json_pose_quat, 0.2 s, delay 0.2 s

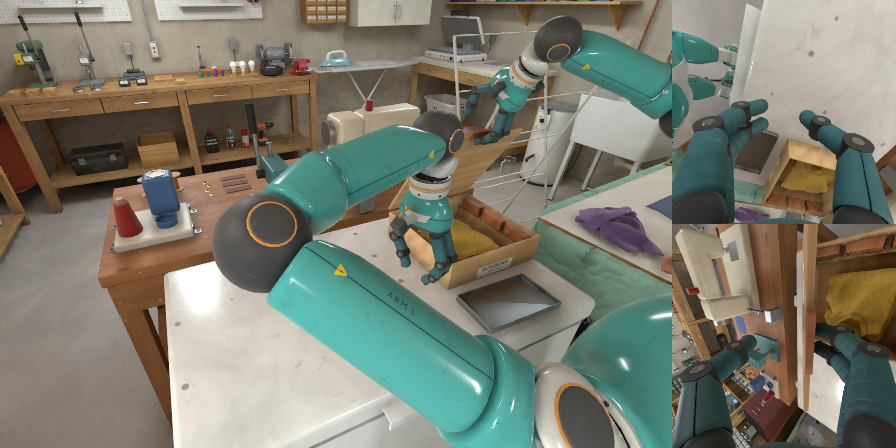R 607 -141 1184, 62 -2 -78, -78 1 -62, 62, tips 0 -40 145, 12 39 146, -12 40 147. L 383 160 1030, 0 -1 -100, 95 30 -1, 34, tips 0 26 146, 12 -25 146, -12 -25 147. Base. Camera -3 492 1424, 77 -35 -53, -42 -91 0
{"right": {"position": [0.607, -0.141, 1.184], "rotation": [0.228, -0.662, 0.674, -0.236], "gripper": 0.062, "thumb": [0.000, -0.040, 0.145], "index": [0.012, 0.039, 0.146], "middle": [-0.012, 0.040, 0.147]}, "left": {"position": [0.383, 0.160, 1.030], "rotation": [0.001, 0.590, 0.807, -0.004], "gripper": 0.034, "thumb": [0.000, 0.026, 0.146], "index": [0.012, -0.025, 0.146], "middle": [-0.012, -0.025, 0.147]}, "base": [0.000, 0.000, 0.000]}

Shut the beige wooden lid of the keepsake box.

{"right": {"position": [0.564, -0.140, 1.157], "rotation": [0.217, -0.666, 0.678, -0.224], "middle": [-0.012, 0.039, 0.147]}, "left": {"index": [0.012, -0.026, 0.147]}}
